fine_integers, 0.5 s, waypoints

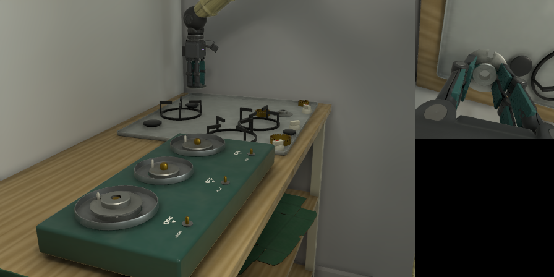R 808 -768 86, 0 0 -100, 22 98 0, 38. Camera 545 884 417, 13 -94 -32, -99 -13 -1
80811,-76778,8637,3418,31184,34,3751

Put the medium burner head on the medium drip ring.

78898,-63712,12148,-5740,30905,34,2789
